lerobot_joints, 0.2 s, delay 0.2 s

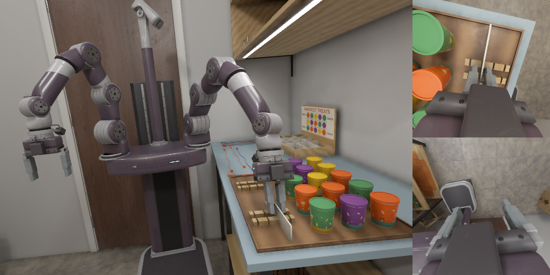R joints 35 -4 16 126 0 42 -35, 275 -340 129, 0 0 -100, 0 -100 0, 94. L joints 19 35 16 84 15 30 -39, 551 325 38, 28 -4 -96, -14 -99 0, 18. Torso joints 600. Base. Camera 1031 80 347, -97 15 -20, 17 98 -8
{"right_j1.pos": 35.4, "right_j2.pos": -4.0, "right_j3.pos": 15.6, "right_j4.pos": 126.3, "right_j5.pos": 0.0, "right_j6.pos": 42.2, "right_j7.pos": -35.4, "right_grip.pos": 100, "left_j1.pos": 18.8, "left_j2.pos": 35.3, "left_j3.pos": 16.2, "left_j4.pos": 84.4, "left_j5.pos": 15.2, "left_j6.pos": 29.9, "left_j7.pos": -38.8, "left_grip.pos": 19, "t1.pos": 599.7, "forward.pos": 0.0, "left.pos": 0.0, "turn_left.pos": 0.0}

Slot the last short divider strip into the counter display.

{"right_j1.pos": 35.3, "right_j2.pos": -4.0, "right_j3.pos": 15.6, "right_j4.pos": 126.2, "right_j5.pos": 0.0, "right_j6.pos": 42.2, "right_j7.pos": -35.3, "right_grip.pos": 100, "left_j1.pos": 18.5, "left_j2.pos": 35.3, "left_j3.pos": 16.3, "left_j4.pos": 84.5, "left_j5.pos": 14.6, "left_j6.pos": 29.6, "left_j7.pos": -38.2, "left_grip.pos": 0, "t1.pos": 599.7, "forward.pos": 0.0, "left.pos": 0.0, "turn_left.pos": 0.0}
